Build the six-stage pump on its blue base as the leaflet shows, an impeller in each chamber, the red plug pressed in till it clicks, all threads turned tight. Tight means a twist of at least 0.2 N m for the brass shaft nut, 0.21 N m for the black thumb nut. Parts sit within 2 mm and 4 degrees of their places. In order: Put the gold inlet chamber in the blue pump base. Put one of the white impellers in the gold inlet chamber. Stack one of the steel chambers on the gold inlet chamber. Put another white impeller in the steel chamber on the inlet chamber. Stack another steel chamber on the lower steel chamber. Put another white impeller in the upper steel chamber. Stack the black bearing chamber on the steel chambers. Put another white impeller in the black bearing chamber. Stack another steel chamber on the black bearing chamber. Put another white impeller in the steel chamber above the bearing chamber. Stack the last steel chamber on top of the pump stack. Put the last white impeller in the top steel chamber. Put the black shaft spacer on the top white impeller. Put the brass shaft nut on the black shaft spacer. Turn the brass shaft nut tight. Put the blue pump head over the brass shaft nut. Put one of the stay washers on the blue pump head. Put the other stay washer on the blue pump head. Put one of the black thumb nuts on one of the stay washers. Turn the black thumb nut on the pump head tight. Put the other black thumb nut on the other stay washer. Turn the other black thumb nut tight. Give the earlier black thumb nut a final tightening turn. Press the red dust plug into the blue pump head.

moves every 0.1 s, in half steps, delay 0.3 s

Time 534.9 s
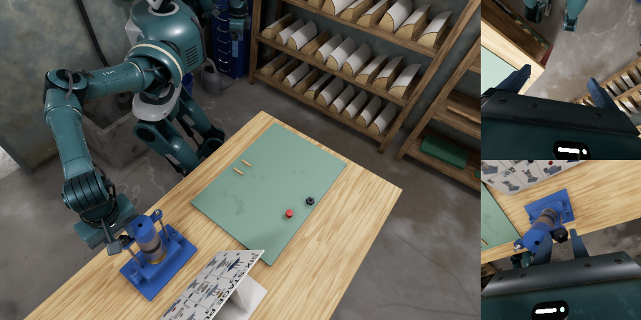C553 R435670321500600500445499416034e402617388 L503669521500600500517500598110e522625594

R500500500500382500500
R500500500500382502500
R500502500500382500500
R500502500500382500500
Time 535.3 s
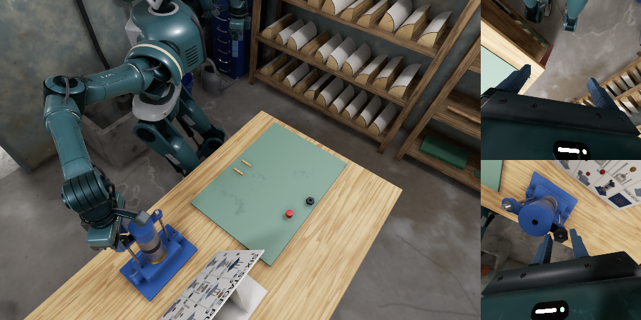C553 R435670321500600500517500402034e401619387 L503669521500600500517500598110e522625594

R500500500500384500500
R500500500500386502500
R500500500500408502500e497516497
R500500500500440500484
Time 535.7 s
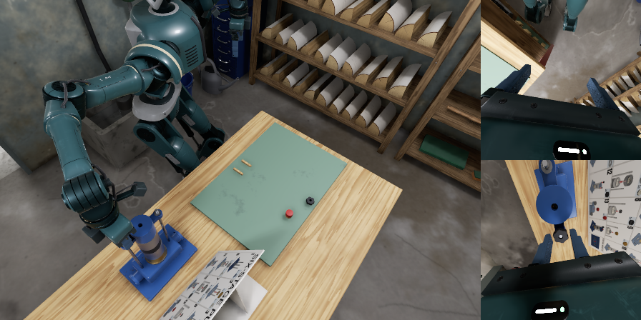C553 R435670321500600500591500459034e400623386 L503669521500600500517500598110e522625594

R500500500500488500500
R500500500500534500500
R500500500500576500500
R500500500500604500500
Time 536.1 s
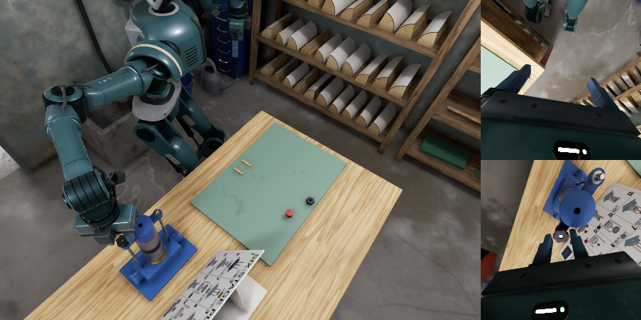C553 R435670321500600500599500514028e400625386 L503669521500600500517500598110e522625594

R500500500500614500500
R500500500500618500500
R500500500500618500500
R500500500500618498500
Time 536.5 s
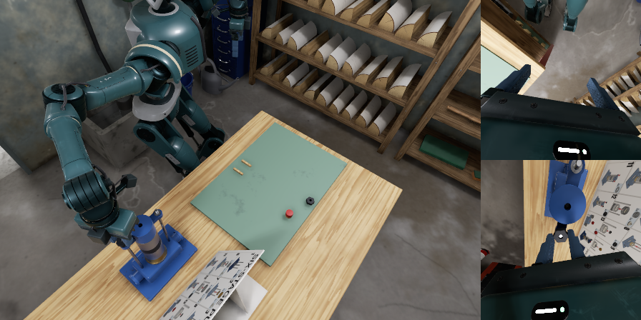C553 R435670321499600499594500467027e400623386 L503668521500600500517500598110e522625594

R500500500500616498500e503490503
R500500500500618500500
R500500500500620500500
R500500500500618500500
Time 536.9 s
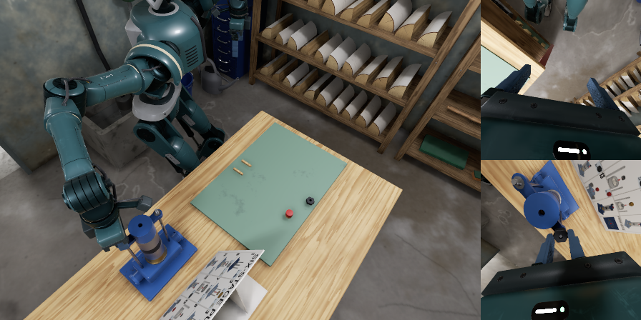C553 R435670321500600500526500403027e401619387 L503669521500600500517500598110e522625594

R500500500500618500500
R500500500500616500500
R500500498500618500500e509484504
R500500498500616500500
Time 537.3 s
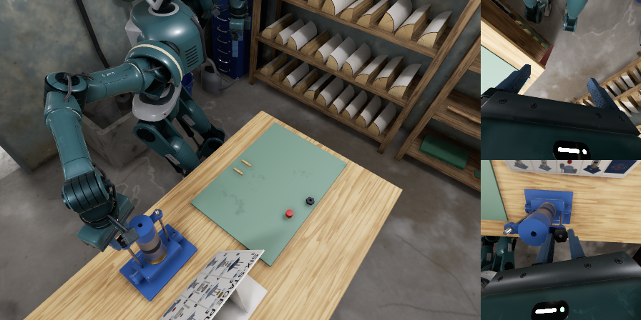C553 R435670321499600500442500418027e403616388 L503668521500600500517500598110e522625594

R500500498500618500500
R500500498500618500500
R500500500500616500500
R500500500500618500500
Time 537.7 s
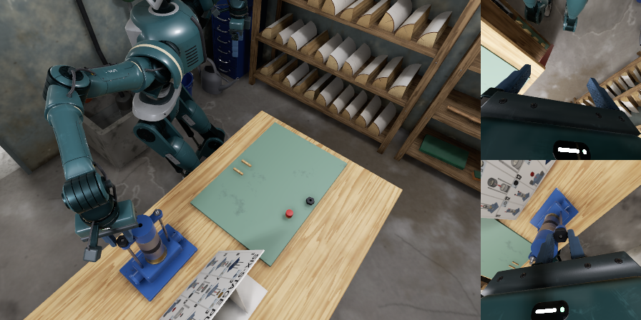C553 R435670321500600500400500491027e406612389 L503668522500600500517500598110e522625594

R500500500500620500500
R500500500500618500500
R500500500500618500500e520482504
R500500500500616500500
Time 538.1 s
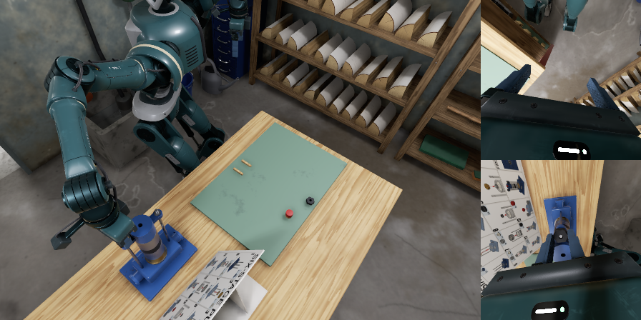C553 R435670321500600500428500570027e410607391 L503669521500600500517500598110e522625594

R500500500500618500500
R500500500500618500500
R500500500500618500500
R500500500500614500500
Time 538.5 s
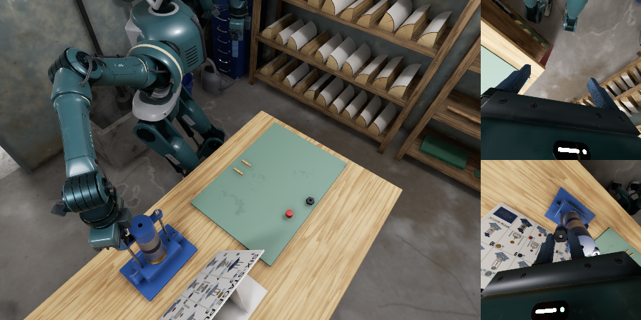C553 R435670321500600500495500600027e413604391 L503668521500600500517500598110e522625594

R500500500500592500500
R500500500500564500500
R500500500500534500500
hold
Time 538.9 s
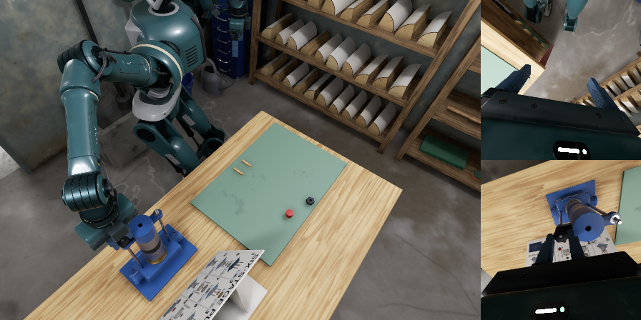C553 R435670321500600499573501569027e420599393 L503669521500600500517500598110e522625594

hold
R500500500500476500510
R500500500500450500508
R500500500500418500500e470514495
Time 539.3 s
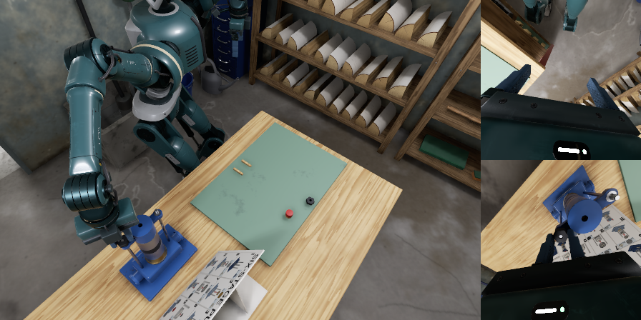C553 R435670321500600499590501544027e423598393 L503669521500600500517500598110e522625594

R500500500500394502500
R500500500500384500500
R500500500502382500500
R500500500500380500500
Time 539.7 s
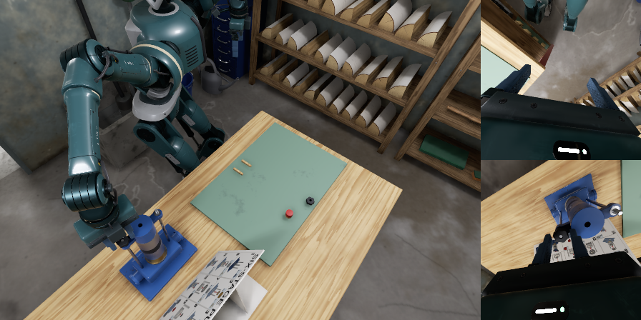C553 R435670321500600499562501579035e417601392 L503669521500600500517500598110e522625594

R500500500500382500500
R500500500500380500500
R500500500500380500500
R500500500498380500500
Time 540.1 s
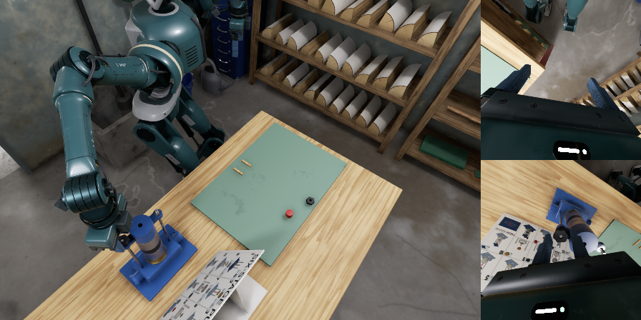C553 R435670321500600500480500598035e412605391 L503669521500600500517500598110e522625594

R500500500500382500500
R500500500500382502500
R500500500500380500500
R500500500500380500500
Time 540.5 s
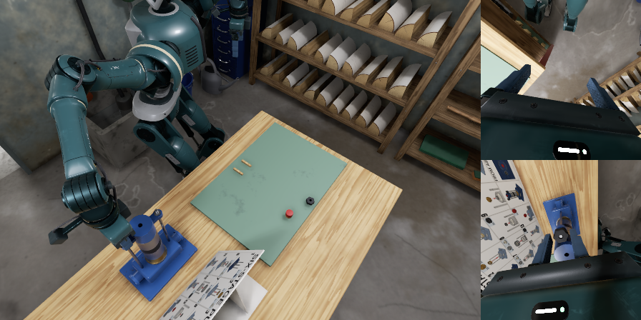C553 R435670321500600500412500547035e407610390 L503669521500600500517500598110e522625594

R500500498500382500500e485526493
R500500500500382500500
R500500500500382500500
R500500500500382500500
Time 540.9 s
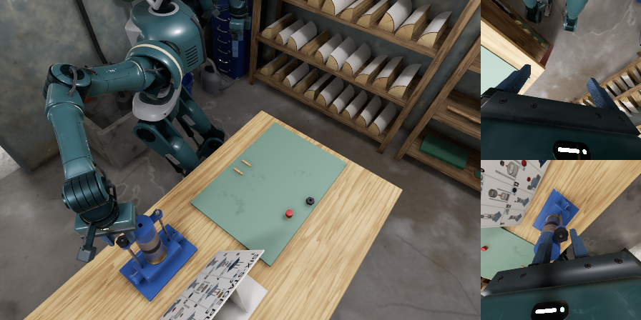C553 R435670321499600500408499461035e404614388 L503668521500600500517500598110e522625594

R500500500500380500500
R500500500500380500500
R500500500500380500500
R500500500500380500500
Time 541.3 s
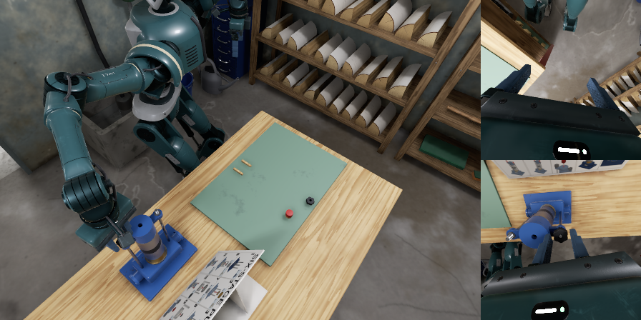C553 R435670321500600500471500404035e402618387 L503669521500600500517500598110e522625594

R500500500500380500500
R500500500500382500500
R500500500500386500500
R500500500500406500500
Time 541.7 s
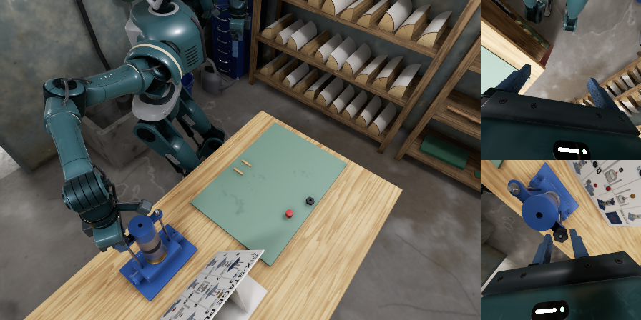C553 R435670321500600500546500411035e401621387 L503669521500600500517500598110e522625594

R500500500500438502484
R500500500500488502500e498508500
R500500500500536500500
R500500500500578498500
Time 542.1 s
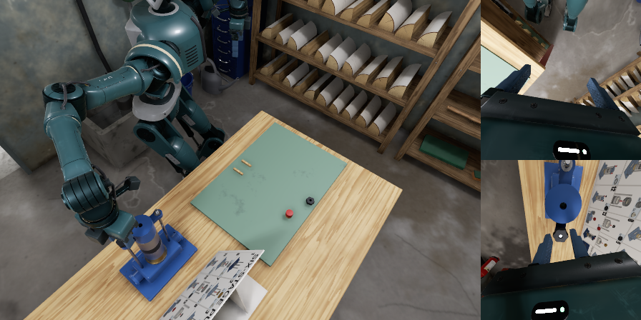C553 R435670321500600500596500471035e400623386 L503669521500600500517500598110e522625594

R500500500500604500500
R500500500500616500500
R500500500500620500500
R502500500500620500490
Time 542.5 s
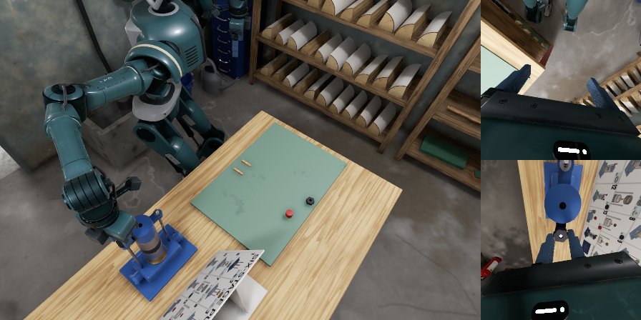C553 R435670321499600500589500454027e400623386 L503669521500600500517500598110e522625594

R502500500500620500500
R502500500500620500500
R500500500498620500500e503486505
R500500498498620500500
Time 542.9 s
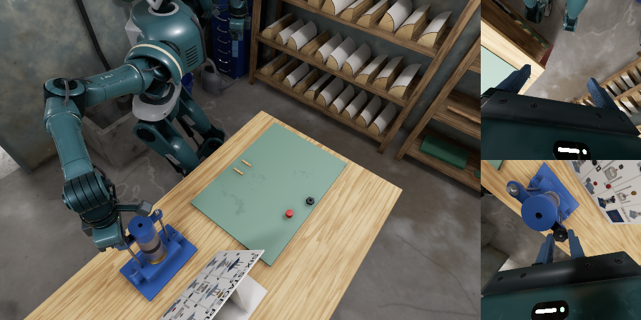C553 R435670321499600500511500401026e402619387 L503668521500600500517500598110e522625594

R500500498498620500500
R500500498498620500500
R500500498500620500500
R500500498500618500500
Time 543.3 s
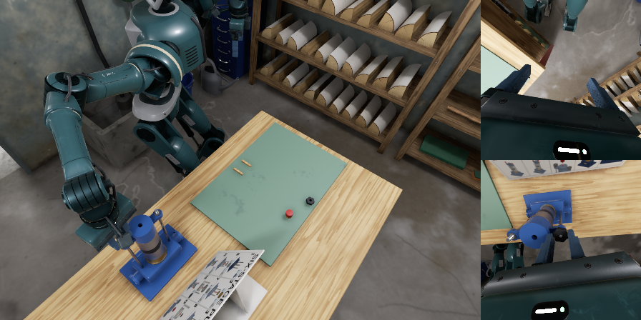C553 R435670321499600500431500428026e403616388 L503669522500600500517500598110e522625594

R500500498500620500500
R500500498500618500500
R500500498500618500500
R500500498500620502500e515482505
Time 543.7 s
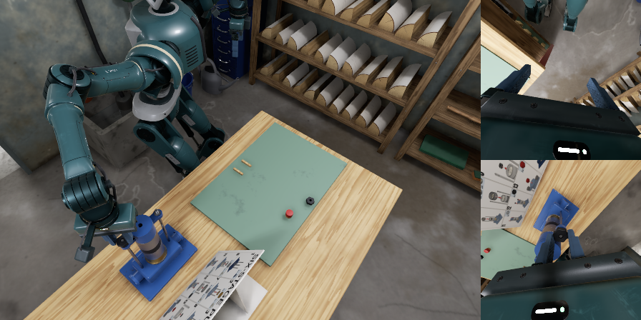C553 R435670321500600500400500508026e406611389 L503669522500600500517500598110e522625594

R500500498500620502500
R500500498500620500500
R500500500500618500500
R500500500500620500500
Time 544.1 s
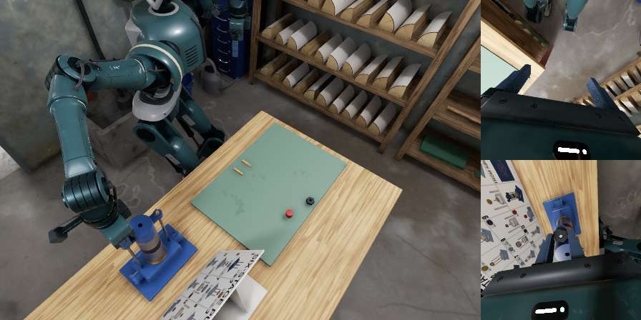C553 R435670321500600500433500575026e409608390 L503668522500600500517500598110e522625594

R500500500500620500500
R500500500500620500500
R500500500500616500500
R500500500500594500500
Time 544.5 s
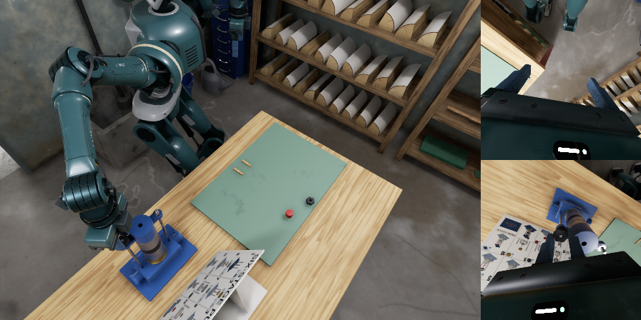C553 R435670321500600500515500599026e414603391 L503669521500600500517500598110e522625594

R500500500500568500500
R500500500500536500500
hold
hold
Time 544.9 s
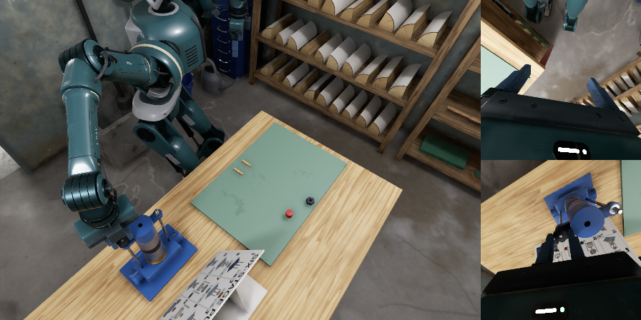C553 R435670321500600499585500553026e421599393 L503669521500600500517500598110e522625594

R500500500500482500510
R500500500500460500508
R500498500500430502500
R500498500500408502500e470516495
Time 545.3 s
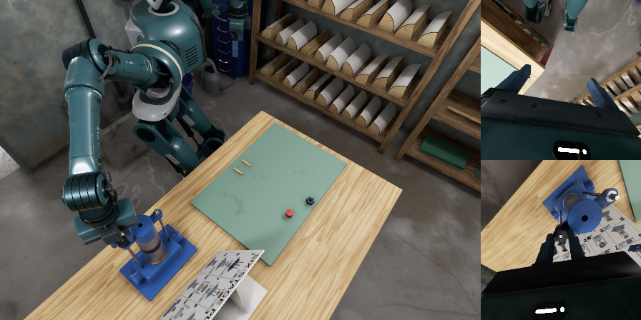C553 R435670321500600499589500545026e421599393 L503669521500600500517500598110e522625594

R500500500500398500500
R500500500502394500500
R500500500500394500500
R500500500500392500500
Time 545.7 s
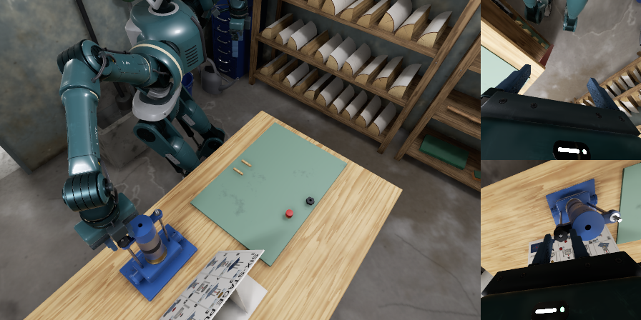C553 R435670321499600499560501580034e418600392 L503669521500600500517500598110e522625594

R500502500500394500500
R500506500500394500500
R500508500500394500500
R500508500500394500500
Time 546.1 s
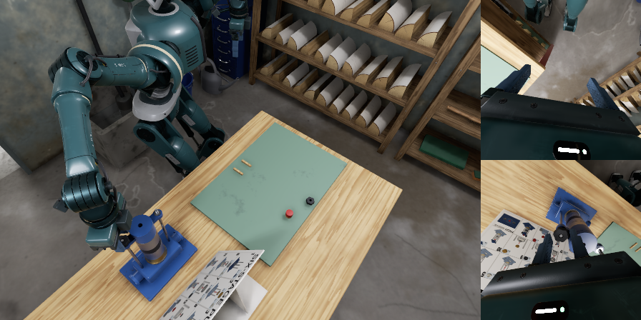C553 R435670321500600500486500599034e412605391 L503668521500600500517500598110e522625594

R500506500500394500500
R500504500500400500500
R500502500500420500500
R500500500500448500484
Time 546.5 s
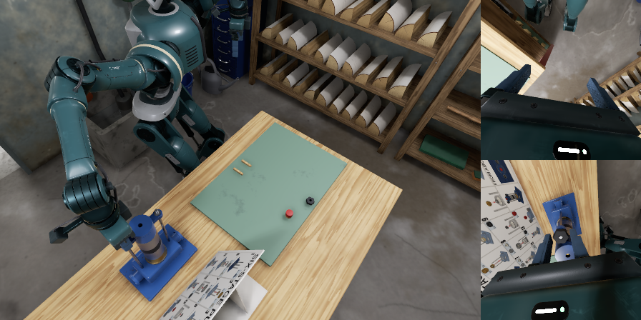C553 R435671321500600500420500560034e408609390 L503668521500600500517500598110e522625594

R500498500500488500500
R500500500500524500500
R500500500498558500500
R500500500500582500500e507488504
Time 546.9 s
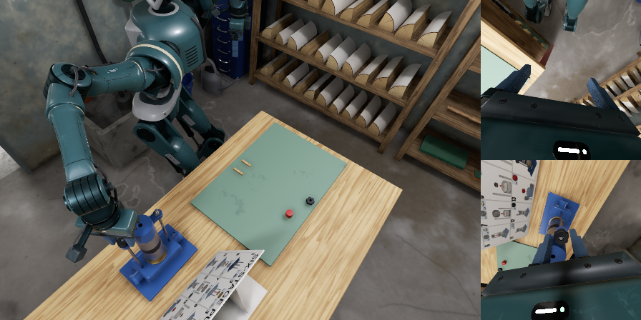C553 R435672321500600500400500505029e405612389 L503669521500600500517500598110e522625594

R500500500500594500500
R500500500500596500500
R500500500500596500500
R500500500500592500500
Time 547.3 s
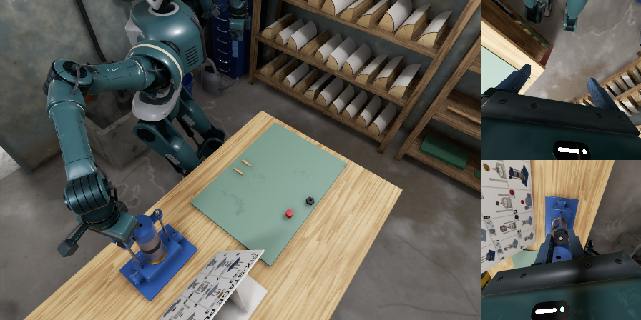C553 R435672321500600500409500541028e407610390 L503668521500600500517500598110e522625594

R500500500500570500500
R500500500500544500510
R500500500500508500507
R500500500500476500500
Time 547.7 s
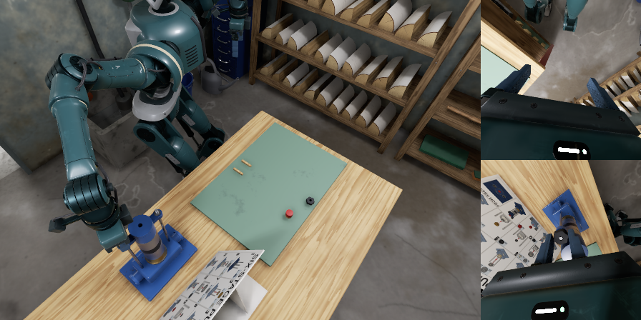C553 R435672321500600500463500593028e411606391 L503669521500600500517500598110e522625594

R500500500500442500500
R500500500500418500500
R502500500500406500500
R502500500500404500500e481524494
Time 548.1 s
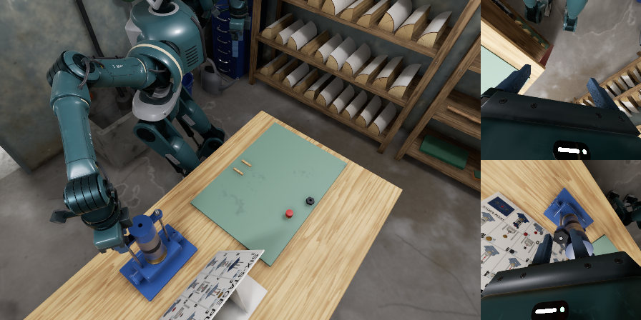C553 R435672321500600500466500594035e411606391 L503669521500600500517500598110e522625594

R500500500500406500500
R500500498500410500500
R500500500500428502500
R500500500500454500483
